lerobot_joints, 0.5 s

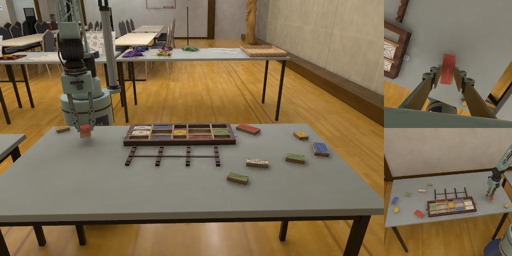R joints 27 21 140 -1 19 1, 450 -220 80, 0 -1 -100, -46 -89 1, 43. Torso joints 12. Base. Camera 1623 -698 585, -65 65 -41, 71 71 0
{"j1.pos": 27.3, "j2.pos": 21.3, "j3.pos": 139.8, "j4.pos": -1.4, "j5.pos": 18.7, "j6.pos": 1.4, "grip.pos": 24, "t1.pos": 11.7, "forward.pos": 0.0, "left.pos": 0.0, "turn_left.pos": 0.0}

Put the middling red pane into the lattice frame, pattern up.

{"j1.pos": 13.2, "j2.pos": 22.3, "j3.pos": 136.3, "j4.pos": -1.2, "j5.pos": 21.2, "j6.pos": -1.8, "grip.pos": 19, "t1.pos": 11.7, "forward.pos": 0.1, "left.pos": 0.1, "turn_left.pos": 0.0}
